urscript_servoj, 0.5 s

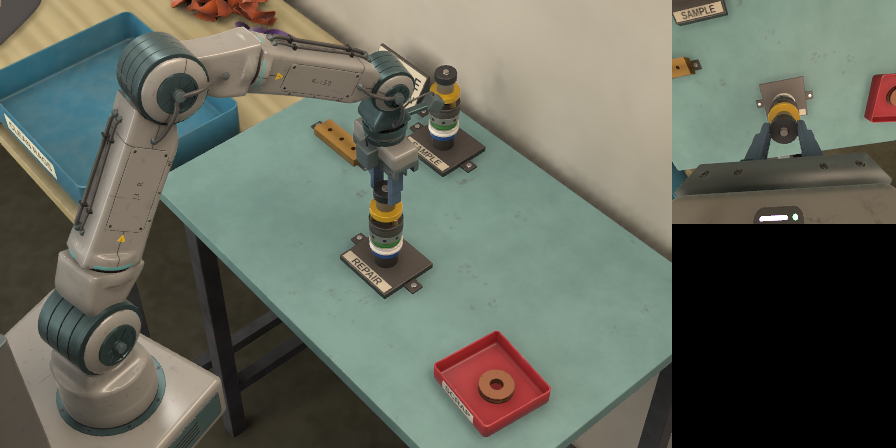R joints 7 25 -20 95 10 61 172, 536 -194 182, 1 0 -100, -38 -92 -1, 37. Torso joints 516. Camera -535 -871 1455, 55 40 -73, 55 -83 -4
servoj([0.1233, 0.4447, -0.3550, 1.6661, 0.1794, 1.0585, 2.9988])
rq_move(170)
set_torso([0.516])

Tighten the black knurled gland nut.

servoj([0.1204, 0.4482, -0.3575, 1.6651, 0.1709, 1.0598, 3.0017])
rq_move(131)
